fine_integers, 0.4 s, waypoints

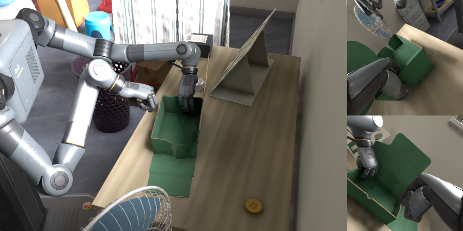R 511 -43 178, 26 -3 -97, 96 -9 26, 0, tips 23 44 81, 23 47 124, 6 44 75, -13 41 67. L 652 140 38, 14 -1 -99, 29 96 3, 3, tips 18 -35 123, 24 -55 126, 6 -54 124, -13 -54 120. Base. Camera 565 -964 926, 2 76 -64, 100 -4 -2
51091,-4346,17807,21712,19732,2559,0,2320,4425,8063,2346,4685,12367,560,4391,7500,-1312,4056,6714,65230,14023,3761,4385,29705,97,350,1775,-3492,12324,2420,-5537,12571,560,-5446,12446,-1320,-5378,11972,0,0,0

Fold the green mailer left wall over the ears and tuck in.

51074,-4347,17810,21710,19735,2562,0,2362,4404,8052,2348,4617,12383,560,4395,7572,-1349,4053,6704,65178,14059,3811,5640,29453,52,0,2053,-6246,11135,2215,-3570,11723,560,-4767,12077,-1329,-5293,11933,-3,0,-4
